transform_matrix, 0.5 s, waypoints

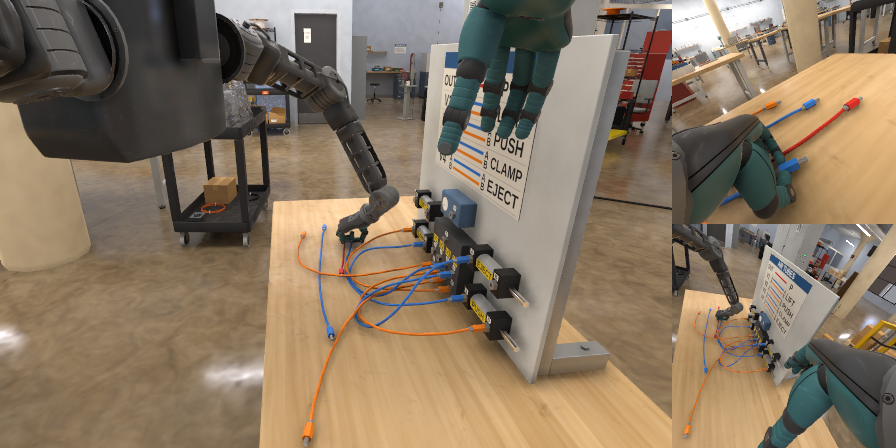R 512 -244 513, -17 7 -98, 39 92 0, 96, tips 15 -12 123, 21 106 124, 4 106 125, -13 107 122. L 241 572 1, -1 28 -96, 100 5 0, 2, tips 18 -34 106, 18 -58 108, 7 -43 70, -10 -41 62. Base. Camera 478 -629 575, -22 90 -38, 97 24 0
right matrix: -0.906 0.390 -0.166 0.512 0.383 0.921 0.069 -0.244 0.180 -0.002 -0.984 0.513; gripper: 0.096; thumb: 0.015 -0.012 0.123; index: 0.021 0.106 0.124; middle: 0.004 0.106 0.125; ring: -0.013 0.107 0.122
left matrix: -0.044 0.999 -0.013 0.241 0.959 0.046 0.279 0.572 0.279 0.000 -0.960 0.001; gripper: 0.002; thumb: 0.018 -0.034 0.106; index: 0.018 -0.058 0.108; middle: 0.007 -0.043 0.070; ring: -0.010 -0.041 0.062
base: 0.000 0.000 0.000

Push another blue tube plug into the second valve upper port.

right matrix: -0.906 0.390 -0.166 0.512 0.383 0.921 0.069 -0.243 0.180 -0.002 -0.984 0.513
left matrix: 0.063 0.997 0.053 0.223 0.956 -0.075 0.284 0.530 0.287 0.033 -0.957 0.032; gripper: 0.000; thumb: 0.018 -0.045 0.100; index: 0.020 -0.047 0.102; middle: 0.007 -0.044 0.066; ring: -0.010 -0.041 0.058
